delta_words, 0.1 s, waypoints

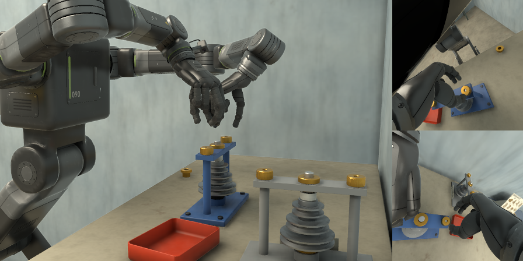R 21 127 987, 0 100 0, 72 0 -69, 38, tips 15 20 124, 24 73 126, 6 73 125, -10 40 66, -22 39 60. L 76 155 1133, 0 100 0, 98 0 -20, 37, tips 15 -21 124, 24 -73 126, 6 -73 125, -10 -40 66, -21 -39 60. Base. Camera 1168, 0 15 99, 100 1 0

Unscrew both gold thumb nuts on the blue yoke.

R right 1 down 28 tipaway 1 ccw 1 tipleft 1 close 1t500500500i500499500m500499500r500500500l500500500 L right 1 down 15 near 1 ccw 1 close 1t500499500i500501500m500500500r500500500l500500500 B500500500
